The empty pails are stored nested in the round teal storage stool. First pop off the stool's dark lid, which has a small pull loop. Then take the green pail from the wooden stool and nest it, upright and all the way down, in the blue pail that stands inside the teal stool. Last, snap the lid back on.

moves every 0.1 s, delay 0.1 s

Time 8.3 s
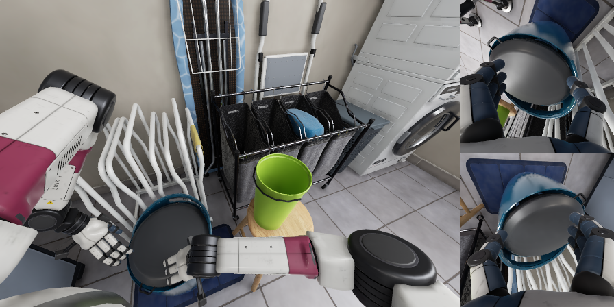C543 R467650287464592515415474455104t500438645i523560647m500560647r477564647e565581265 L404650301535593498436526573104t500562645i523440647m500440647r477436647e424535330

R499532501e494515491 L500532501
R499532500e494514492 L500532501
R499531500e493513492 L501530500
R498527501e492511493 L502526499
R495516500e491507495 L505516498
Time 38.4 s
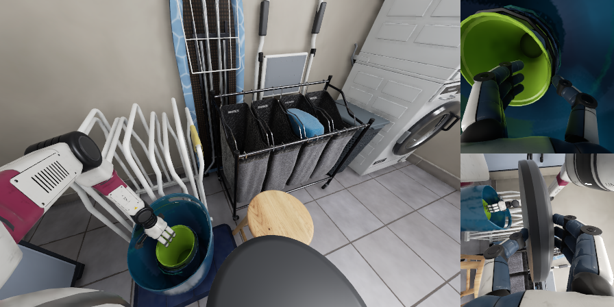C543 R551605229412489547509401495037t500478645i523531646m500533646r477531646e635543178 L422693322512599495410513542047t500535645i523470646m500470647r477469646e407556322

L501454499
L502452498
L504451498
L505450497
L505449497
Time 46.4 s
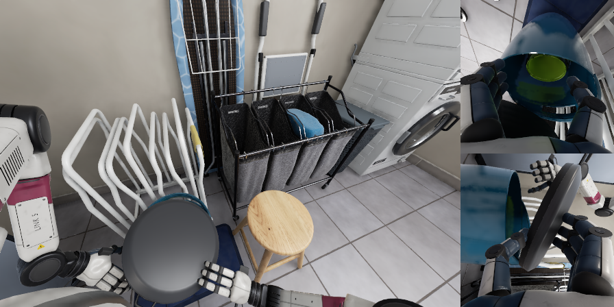C542 R482661281405494531500402481044t500480645i523548646m500542646r477533646e578598246 L411663287539590516437514576104t500561645i523440647m500440647r477440647e393542316

hold
L500500500
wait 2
R502506497503501493500
R501502498501500495500
R501498499500500497500
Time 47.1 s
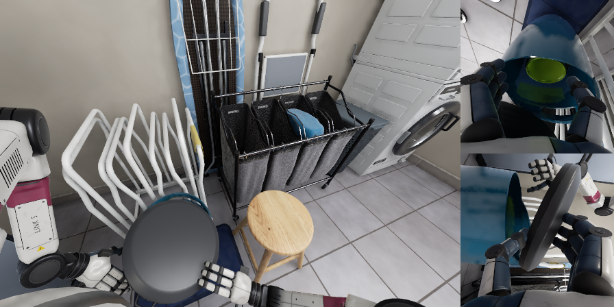C542 R483661281405494531501402482044t500480645i523547647m500541646r477533646e579598246 L411664286539591516437514576104t500561645i523440647m500440647r477440647e393542316

R500495500499501498500
R499494500500502499500
R498495500501503500500
R496497499501505500500t500530484i500471495m500475495
R495500498501507498500e505509486
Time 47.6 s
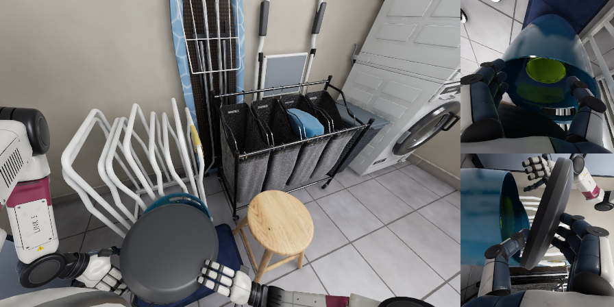C543 R482657281406492534503401486037t500482643i523539647m500537647r477530646e581598245 L411664286539591516437514576104t500561645i523440647m500440647r477440647e393542316

R495501498501508498500i500480496r500484496e506510484 Lr500498499
R496501498501508498500 Lr500496498
R497501498 Lr500494497
Lr500493497
Lr500493497
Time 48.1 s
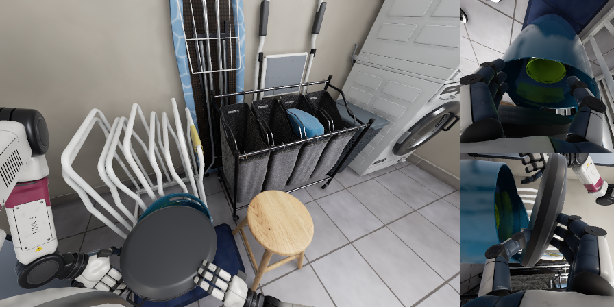C543 R480656281410492543502401486036t500482643i523538646m500536647r477529646e582601241 L411664286540590516437514577104t500562645i523440647m500440647r477439646e392542316

Lr500495498
Lr500498500
Rt500515494i500489499m500489498r500493498 Lr500502502
Rt500501500i500500501m500499500r500499500 Lr500506503
R500500500t500498500i500502500m500502500r500501500 Lr500509504
R500499500t500497500i500503500m500503500r500503500 Lr500510503
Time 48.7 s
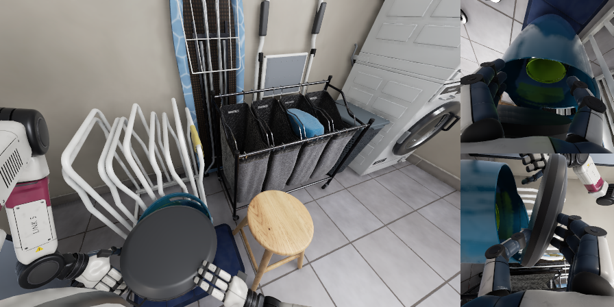C543 R480657281410493543501401486039t500481644i523539647m500537647r477530646e583601240 L411664286540590516438513577104t500561645i523440647m500440647r477439647e392542316

R500498500500500500500t500497500i500504500m500504500r500504500 Lr500508501
R501497500t500488500i500507500m500507500r500508500 Lr500503499
R501497500t500485501i500505500m500505500r500506500 Lr500496497
R500497500500500501500t500486501i500501500m500502499r500505500 Lr500491496
R499497500i500498499m500497499 Lr500489496
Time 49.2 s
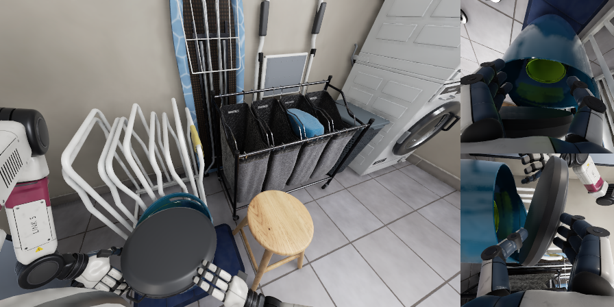C543 R480655281410493543501401486056t500470644i523546647m500544647r477537646e584600241 L411664286540590516437513577104t500562645i523440647m500440647r477445647e392542316

R500497500t500495500i500496499m500495499 Lr500486496
R499497501499498501500t500497500i500496500m500494500r500499500 Lr500486496
R496498503496496502500m500496500r500498500 Lr500490499
R494498504495495502500m500497500 Lr500498502
R494499504495495502500m500497500r500498500 Lr500508505
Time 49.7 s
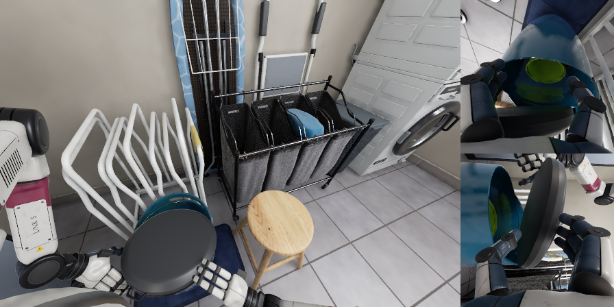C543 R479654281409492540504401490059t500463645i523543646m500539646r477537646e582598244 L411664286539590517437513577104t500561645i523440647m500440647r477429644e393542316

R493499504494495503500 Lr500510505
R492499504494495503500m500496500 Lr500508503
R493498503496496502500r500498500
Ri500499500
R498501500499499500500i500497500
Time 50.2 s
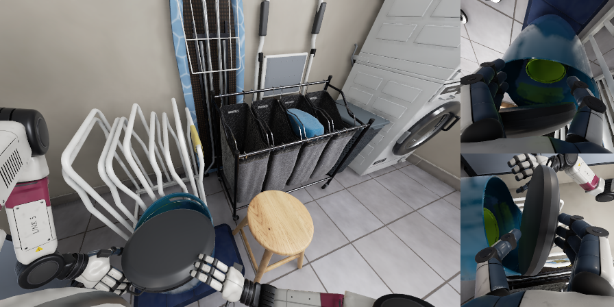C543 R476653283406491533509400498058t500463645i523542647m500538646r477537646e579596248 L411664286540590516437514577104t500562645i523440647m500440647r477440649e392542316

Ri500495500m500496500r500497500
Ri500495500
Rt500504500m500498500r500499500
R499500500t500505500i500495500m500500501r500501500
Ri500500499m500501500r500501500
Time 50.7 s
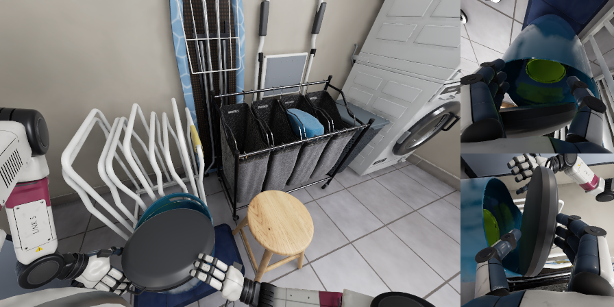C543 R476653283406491533510400499056t500464645i523538647m500537646r477537646e579596248 L411664286540590516437513577104t500562645i523440647m500440647r477441649e392542316

Rt500505500i500501500
Rt500505500i500501500
Rt500505500
Rt500505500
Rt500505500
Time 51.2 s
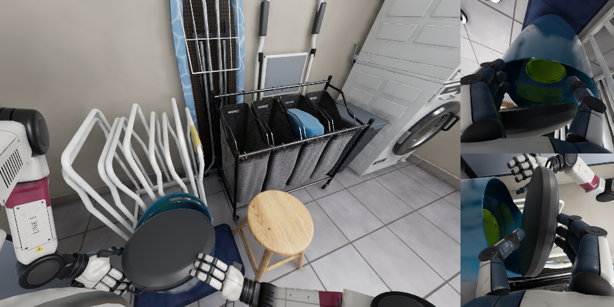C543 R476653283406491533509400499051t500470645i523539647m500539646r477538646e579596248 L411664286540590516437513577104t500562645i523440647m500440647r477441649e392542316

Rt500505500
Rt500505500
Rt500505500
Rt500505500
Rt500505500
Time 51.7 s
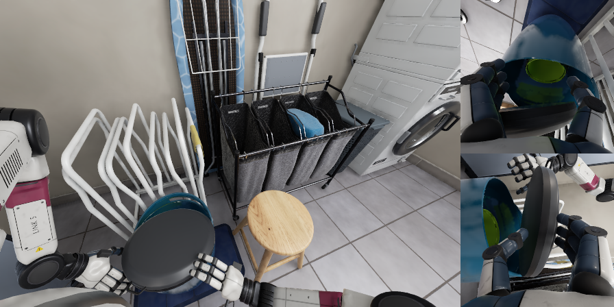C543 R476653283406491533509400499044t500477645i523539647m500539646r477538646e579596248 L411664286540590516437513577104t500562645i523440647m500440647r477441649e392542316

Rt500505500
Rt500505500
Rt500505500
Rt500505500
Rt500505500
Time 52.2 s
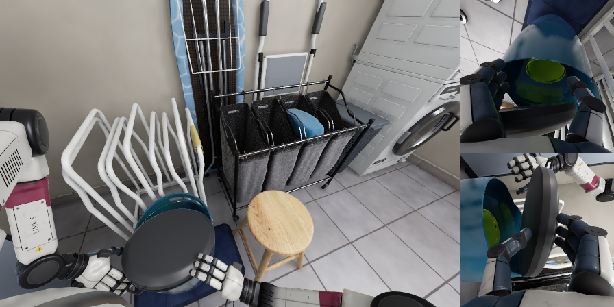C543 R476653283406491533509400499038t500483645i523539647m500539646r477538646e579596248 L411664286540590516437513577104t500562645i523440647m500440647r477441649e392542316

Rt500505500
Rt500505500
Rt500505500
Rt500505498i500496500m500496500r500496500
Rt500516491i500489499m500489499r500489499
Rt500526483i500481497m500482497r500482497
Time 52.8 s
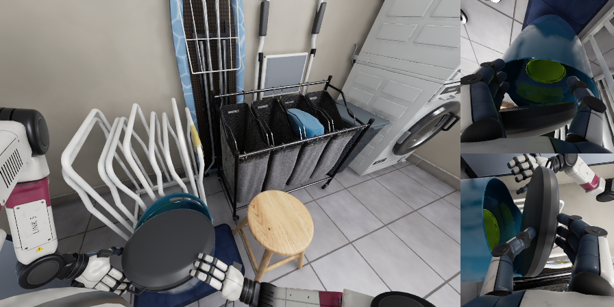C543 R476653283406491533509400499031t500490644i523539647m500538646r477537647e579596248 L411664286540590516437513577104t500562645i523440647m500440647r477441649e392542316

Rt500528481i500480496m500480496r500480496
Rt500528482i500479496m500480496r500480496
Ri500480496
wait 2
Rm500488502r500488501
Rm500489502
Rm500488501
Rt500527483
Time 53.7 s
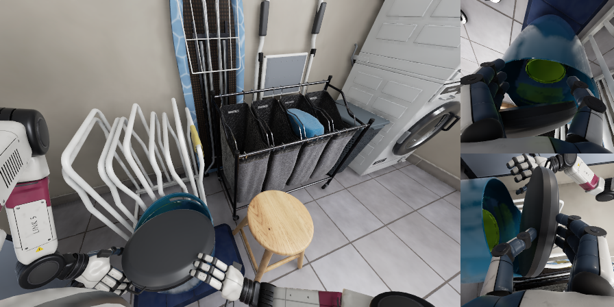C543 R476653283406490533510401499029t500492644i523538646m500539648r477537648e578597248 L411664286539590516437513577104t500562645i523440647m500440647r477441649e392542316

Rm500486499
Rt500526483r500486500
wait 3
R499501498502500497500 L502499501
R499500496503501496500
R500498495504502496500 L503500501
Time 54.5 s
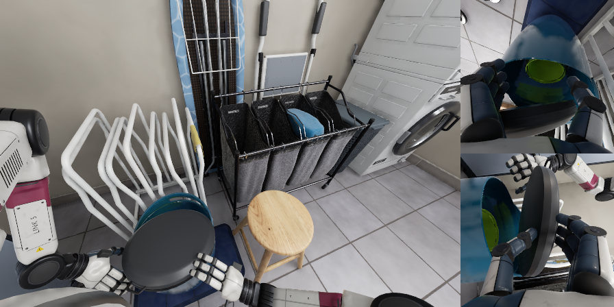C543 R476653283407490534509400498029t500492644i523538646m500539648r477537649e579597247 L411664286539590517438513577104t500562645i523440647m500440647r477441649e392542316

R500497494504502496500 L505501502
R502496493505502496500 L507502502
R503495493505502496500 L508502503
R504495492505503496500 L509503504
R504496492505503496500 L509503504
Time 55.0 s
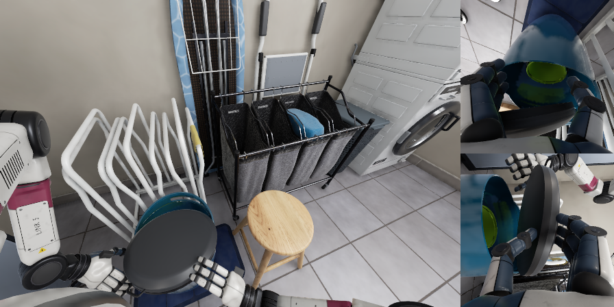C543 R478651280408492539505400492029t500492643i523538646m500538648r477537649e584597244 L413665286540590517438513577104t500562645i523440647m500440647r477440649e392544316

R504497492505502496500 L509503504
R504498493505502496500 L509504505
R504500493504502497500 L510505505
R503501493504503497500e507505488 L510504504
R501502494504503497500e505506487 L508504504
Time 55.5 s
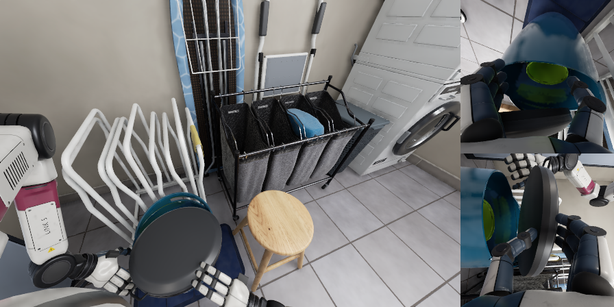C543 R481650277410492544501401485029t500492643i523537646m500539648r477538649e588598239 L416668287540590517438513578104t500562645i523440647m500440647r477441649e393546316

R500504495503503496500 L507505503
R499505496503502497500 L505506502r500498499
R499505496503501497500 L505505502
R498504498
L504500502
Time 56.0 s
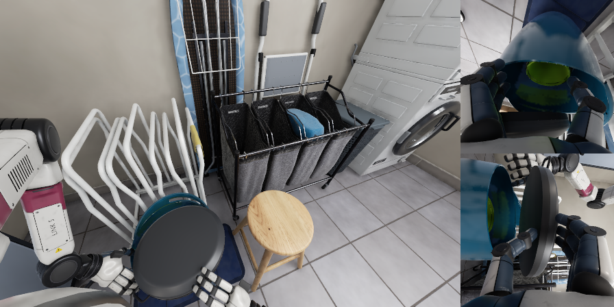C543 R482651275412492547498402480029t500492643i523537646m500539648r477538650e589601235 L417670287540590516438514577104t500562645i523440647m500440647r477443649e394548316

hold
hold
R497504500501499499500 L503499501
R497507499503499499500 L502499500
R497511500505500499500 L501498499
R497514500505500498500 L500498498
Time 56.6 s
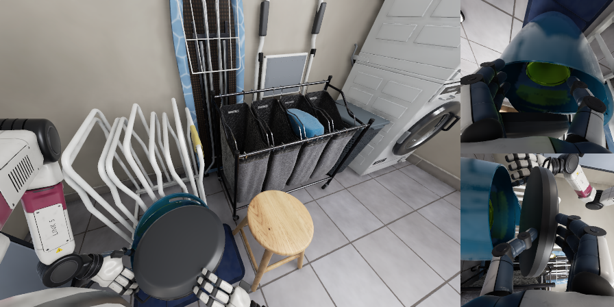C543 R482653275412490546499403477029t500492643i523538646m500539648r477538649e586602235 L417670287540590516438514577104t500562645i523440647m500440647r477443649e394548316

R497515501505500498500 L499498497
R497515501505501498500 L498498497
R498516501506501498500 L498498497e502500501
R499516501506501498500 L498498497
R499516502505501498500 L498498497
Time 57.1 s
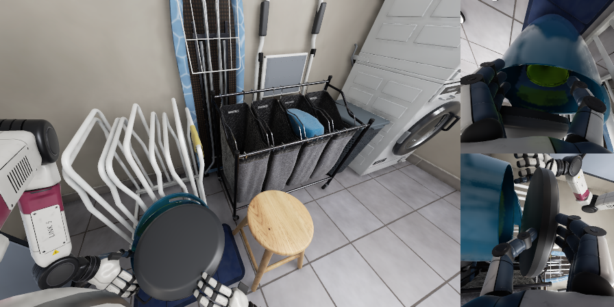C543 R481660275412483545501406466029t500492643i523538646m500539648r477538649e577607234 L415670286539591516437513577104t500562645i523440647m500440647r477443649e394549316

R498515502505501498500 L498498498
R499513502504501497500 L498498498
R499512501504500495500 L497498497
R500511502504500495500 L497498497
R500511502503501495500 L497498497
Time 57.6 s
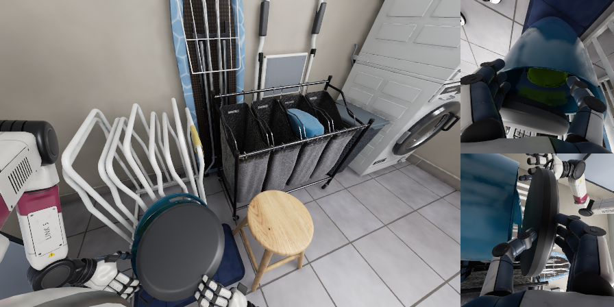C543 R480667275412480544499409458029t500492643i523537646m500539648r477538649e569610233 L413670284539591516437513577104t500562645i523440647m500440647r477443649e392549315

R500510502503501496500 L497498496
R500509502503501496500 L496498496
R500509502503501497500 L494498495
R500509502503501497500 L494499495
R500509502503501497500 L494499495
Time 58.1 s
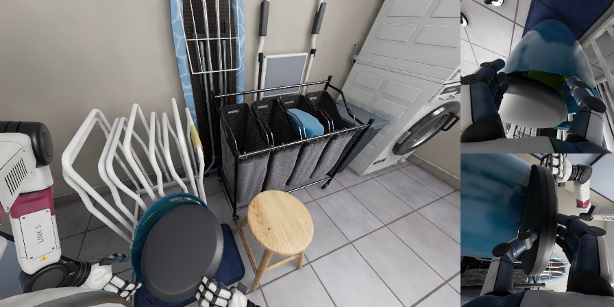C542 R481671276412482544495412452028t500494642i523537646m500539649r477539650e564612232 L411669282539591516437513576104t500562645i523440647m500440647r477440648e390549314

R500509502503501497500 L494497495
L496487497
L499477499
R500502502500501497500 L501472500
L502473502
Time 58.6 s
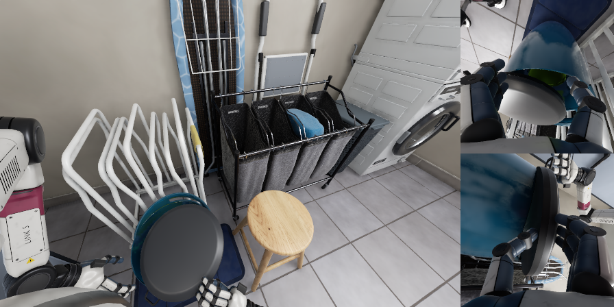C542 R480674276412481543494414450028t500493643i523537646m500539649r477539650e560613231 L409662280539591516437514576104t500562645i523440647m500440647r477440648e391542315

L505476505
R500503501 L509480509
L514485514e521485513
L518488518
L519490519
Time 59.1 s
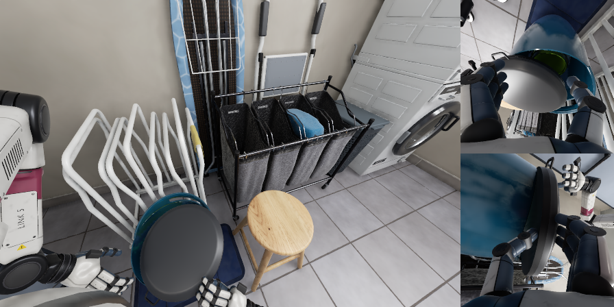C542 R481674276412481543494414450028t500493643i523537646m500539649r477539650e560613231 L413652284539591516437514576104t500562645i523440647m500440647r477440648e398534320

L518491518
L512494511
hold
L500500501
hold
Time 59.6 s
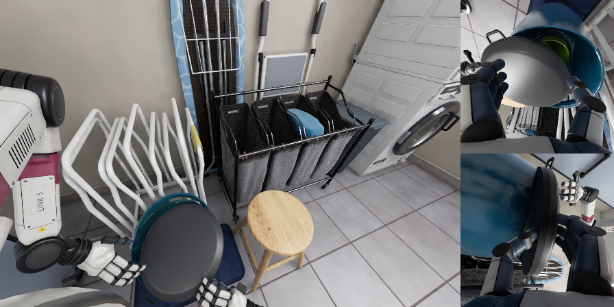C542 R480674276412481543494414450028t500493643i523537646m500539649r477539650e560613231 L420648290539591516437514576104t500562645i523440647m500440647r477440648e405528323

hold
R501502500 L503510497500498499500
R502502499 L506520494499497499500
R503503499 L507524492499496499500
R504503498 L508522493499496499500
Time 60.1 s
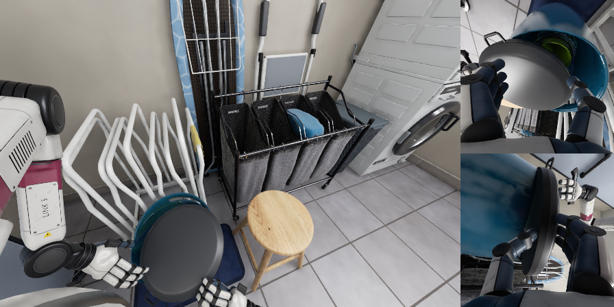C543 R481674276412482543494414450028t500493643i523537646m500539649r477538650e561613231 L422655288540590517434515574104t500562645i523440647m500440647r477440648e401535321

R505503498 L506520495
R505502498 L504517497500498500500
L502515498500499500500
L501512499
L501507500
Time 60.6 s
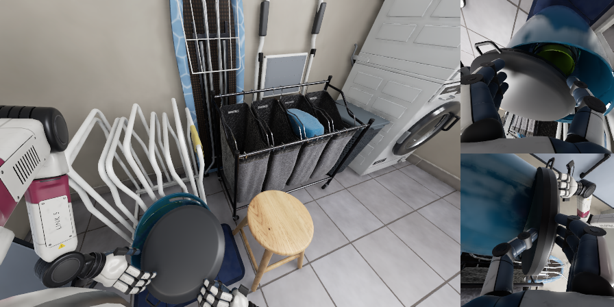C543 R482674275412482543493414450028t500493643i523537646m500539649r477538650e562613231 L424664287540590518432516572104t500562645i523440647m500440647r477440648e399544319

hold
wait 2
Rt500492499i500517500m500517500r500516500
Rt500478503i500519500m500520499r500520499
R501502500t500470506i500519499m500520498r500520498
Rt500471505i500519497m500519496r500520496
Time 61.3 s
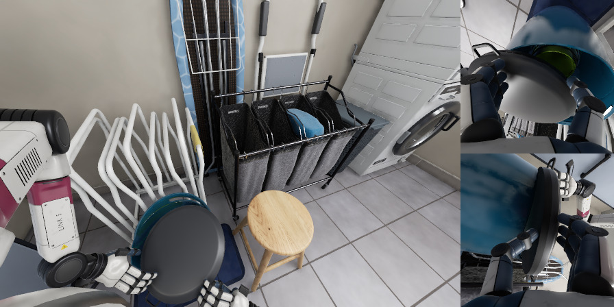C543 R482674275412483543492414450050t500485643i523550647m500552649r477552650e563613231 L424664287540590518432516572104t500562645i523440647m500440647r477440648e399545319

Rt500470502i500511500m500509499r500508498
Rt500469499i500505501m500503500r500503499
Rt500472497m500498500r500498499
Rm500497500
Rt500491498
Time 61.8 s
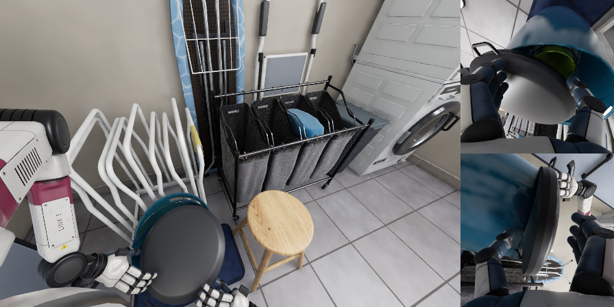C543 R482674275412483544491414450100t500444646i523562647m500562647r477561647e563613231 L424664287540590518432516572104t500562645i523440647m500440647r477440648e399545319

Rt500496499i500499500
hold
hold
R503497500499500491500m500499500r500499500e532490506
R506492500499499481500
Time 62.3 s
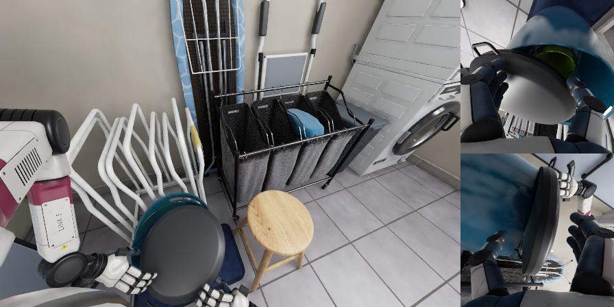C542 R483674275411488544487414450105t500438645i523561647m500561647r477561647e568611231 L424664287540590518432516572104t500562645i523440647m500440647r477440648e399545319

R509488500499497477500 L500500500
R508488499499496476500
R507489499499497476500e542477500
R506489499499497477500e535485489
R504490500499497479500e526495480
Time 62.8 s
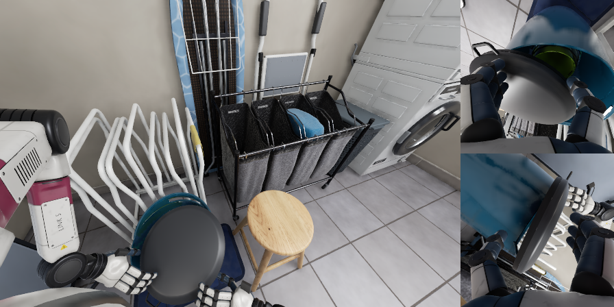C543 R486670275413527540454426450105t500438645i523561647m500560647r477560647e593600233 L424664287540590518432516572104t500562645i523440647m500440647r477440648e399545319

R502491500499497482500e515509464
R500491498499496483500e502524443
R502492499499496481500e488530438
R505495502499498478500
R504495504499499476500
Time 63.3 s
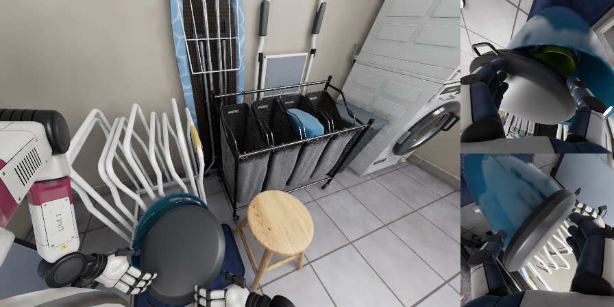C543 R488666275425556535435445448105t500438645i523561647m500560647r477560647e592610209 L424664287540590518432516572104t500562645i523440647m500440647r477440648e399545319

R501494504499498476500
R500493504499498476500
R499494504499498477500
R497495504499498478500e476505521
R496497503499498480500
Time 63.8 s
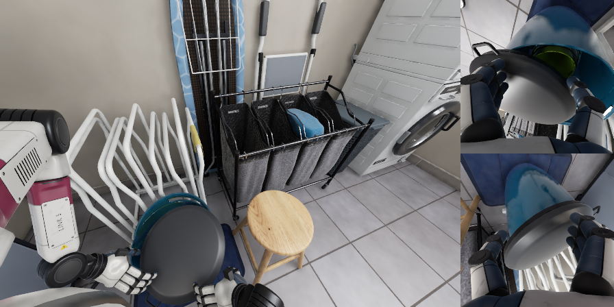C543 R489663277453582531420475445105t500438645i523561647m500560647r477560647e582613214 L424664287540590518432516572104t500562645i523440647m500440647r477440648e399545319

R494501503499499486500
R494504502500500492500
R496503500500500496500
hold
hold
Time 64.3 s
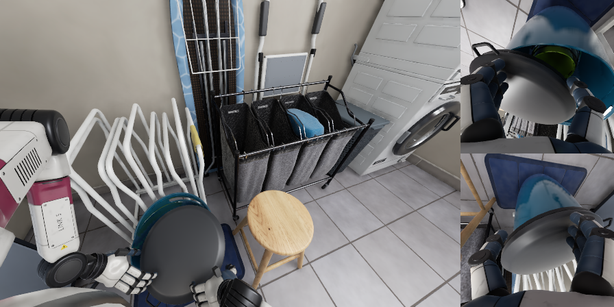C543 R487664277465588531418487445105t500438645i523561647m500560647r477560647e576614219 L424664287540590518432516572104t500562645i523440647m500440647r477440648e399545319

hold
hold
Rr500504500
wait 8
R499501501 L501501499500500501500
R496501501 L502501499501500501500
R491501501499499501500 L507501498
R487501500 L512501497
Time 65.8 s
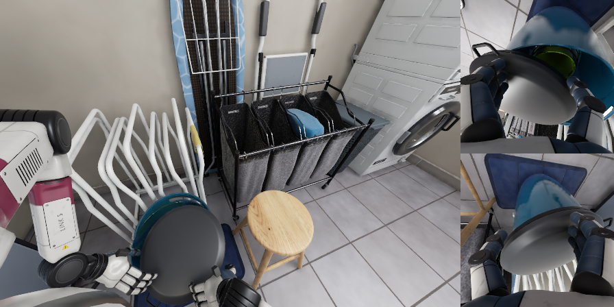C543 R486665278465589531418487445105t500438645i523561647m500560647r477564647e575614220 L424664286539590518432515572104t500562645i523440647m500440647r477440648e399546320

R485501500500500500500e486504501 L515501496e511507505
R486500499t500501500 L514501495
R489499499t500505501m500501500 L512500497t500495501
R493498500t500510502 L508498500t501489503m499500500
R494492501t501512503m499501500 L506492501t501486503m499500499
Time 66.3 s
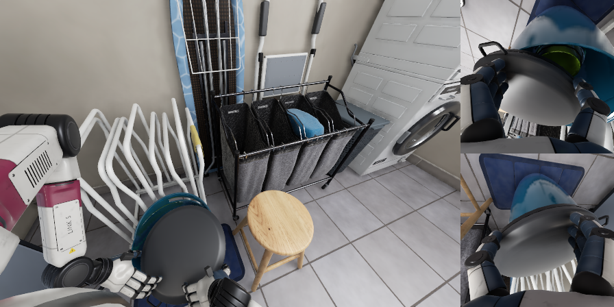C543 R482665277465589530417486446114t500429643i523561647m500560647r477564647e571615220 L429664284538591519431514571116t500573642i523440647m500439647r477440648e402548321

R493485501t501513503m499500500 L504486501t500489503m500501500
R489484504t501513503m498499500 L499486504
R483488508500498501500t501514503m498498500 L493490507500502500500
R478493511e487493526 L487495511499502500500
R475496513500497500500e487489533 L484497513
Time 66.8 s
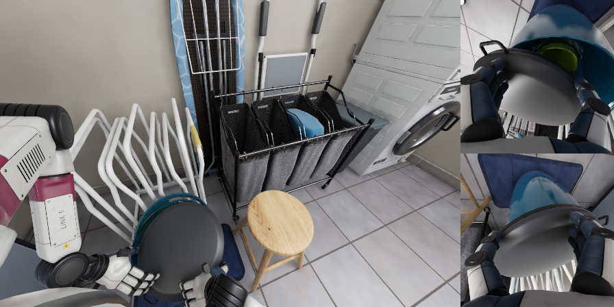C543 R478660279465589529417485447113t500429643i523561647m500560646r477564647e568614226 L426659286537591518430515570116t500574642i523440647m500440647r477440648e401540321

R474497514499497500500e485487534 L483498514499502500500
R474497514e483486531 L483499514499502500500
R478499513498498501500e486486528 L487501513498502500500
R482501512497498501500e487489522 L491503512496502500500
R488504511495497501500e488492515 L497506511494502500500
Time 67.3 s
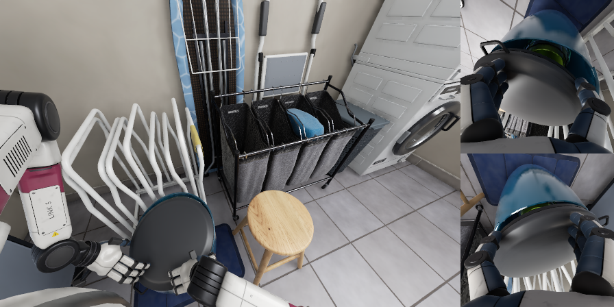C542 R468660286465590525417483447113t500429643i523561647m500560646r477564647e561608240 L416660293537592514430518569116t500574642i523440647m500440647r477440648e399535320

R493506510493497502500 L502508510493502500500
R496507509492498502500 L505509510492502500500
R496507509493498502500 L505509509493502501500
R496503506 L505506506496502501500
hold
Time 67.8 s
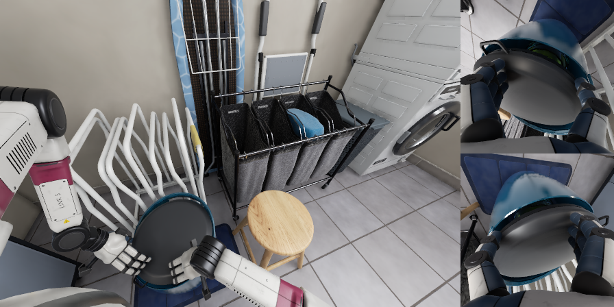C543 R467665290463592513418474450113t500429643i523561647m500560646r477564647e558606244 L415664297536593502429526566117t500574642i523440647m500440647r477440648e403535322

L504499501
L504499501
hold
R494499501500498501500 L503501501
R493501502 L502503502500503499500
R492502502 L501505502
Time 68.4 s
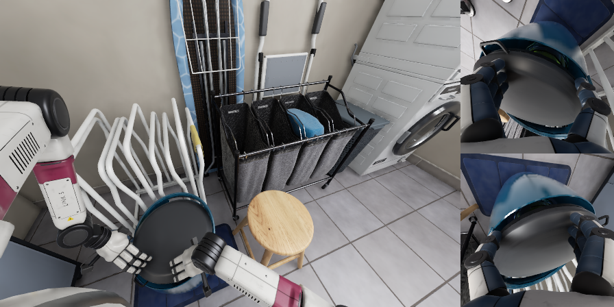C543 R467665291463592512418473450113t500429643i523561647m500560646r477564647e557605244 L414665298535594501429526566117t500574642i523440647m500440647r477440648e403536322

R493504500 L502506501
R494505500 L503506500
R495504500 L504506500
R495502500500498501500 L505504501
R495499500499498501500 L504502501499502500500
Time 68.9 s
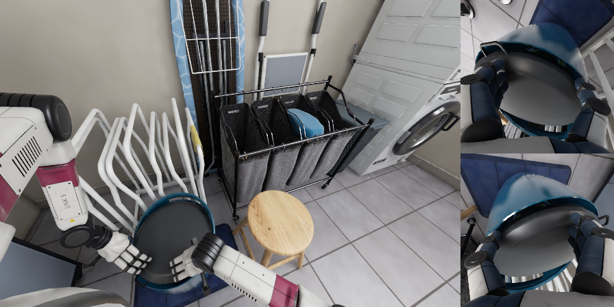C543 R466669291463592512418473450113t500429643i523561647m500560646r477564647e556606244 L414668298536593500430527566117t500574642i523440647m500440647r477440648e402539322

R495498501496498501500 L504500502496501500500
R496497502493498502500e492497505 L505498503493502500500
R496496502491498503500e492497505 L505497503492502500500
R495496502491498503500 L505497502491502500500
R495497501493498503500 L504498502492502500500
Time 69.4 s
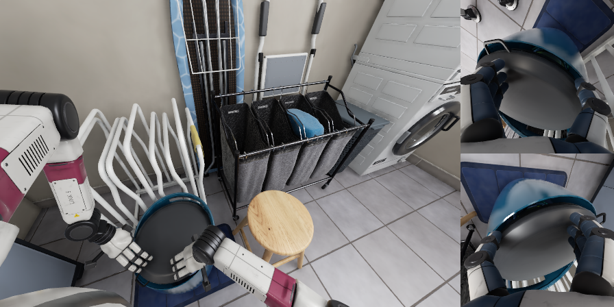C542 R466668292462593501418467453112t500429642i523561647m500559647r477564647e553604247 L414668299534594490429532563117t500574642i523440647m500440647r477440648e408537325

L504499501
hold
hold
R496500499 L503501500
R497500500 L502501501
R498501500499498502500 L502502501
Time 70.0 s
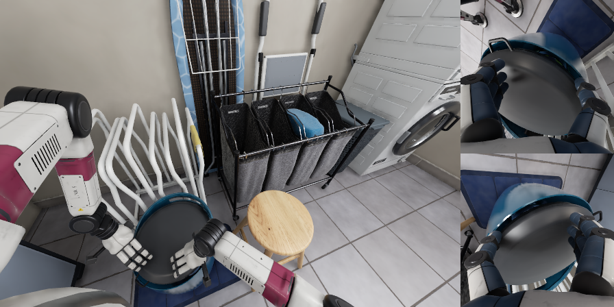C542 R466667292462592497418465454112t500429643i523561647m500559647r477564647e553603247 L414667299533593485429535561116t500574642i523440647m500440647r477440648e411538326

R499501500 L502502501
L502502500
hold
hold
R499501500 L500501501
R502501500 L498501502
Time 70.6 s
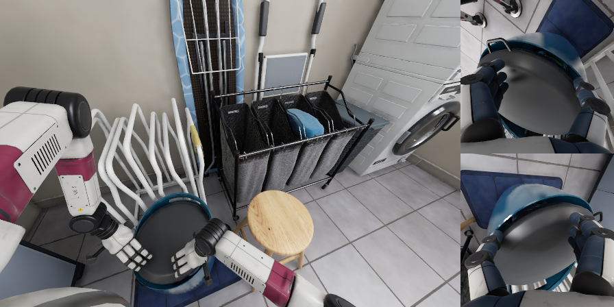C542 R467667292462592497419465454110t500432643i523561647m500559647r477564647e553603248 L413668299532593485429534562114t500572642i523440647m500440647r477440648e411538326

R504501500 L497501502
R504501500 L496501502
R505501500 L495501502
R506500500 L495501501
R507498500 L493498501
